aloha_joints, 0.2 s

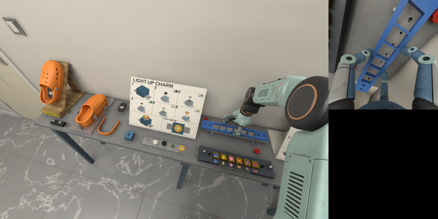R joints 4 42 86 1 44 -5, 560 -39 74, 2 0 -100, 100 1 2, 77, tips 0 -36 150, 43 29 146, -43 30 147. Torso joints 283. Base. Camera 48 230 730, 63 17 -76, 26 -97 0
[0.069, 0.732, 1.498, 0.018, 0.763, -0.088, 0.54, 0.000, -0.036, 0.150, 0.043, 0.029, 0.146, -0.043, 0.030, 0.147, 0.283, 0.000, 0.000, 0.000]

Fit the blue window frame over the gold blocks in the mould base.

[0.077, 0.642, 1.638, 0.016, 0.722, -0.096, 0.44, 0.000, -0.024, 0.147, 0.042, 0.022, 0.146, -0.043, 0.023, 0.147, 0.283, 0.000, 0.000, 0.000]
